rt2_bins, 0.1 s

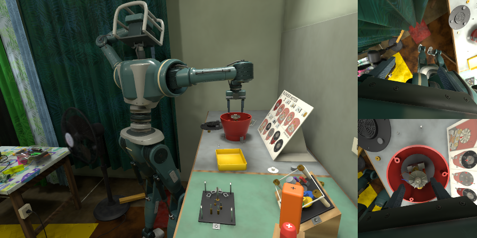R 440 -313 179, 0 1 -100, 56 -83 -1, 66. L 247 252 523, 0 0 -100, 0 -100 0, 110. Base. Camera -626 -987 541, 63 71 -30, 73 -68 -8

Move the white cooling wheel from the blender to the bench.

0 128 128 127 128 128 128 102 128 128 128 128 128 128 0 128 128 128
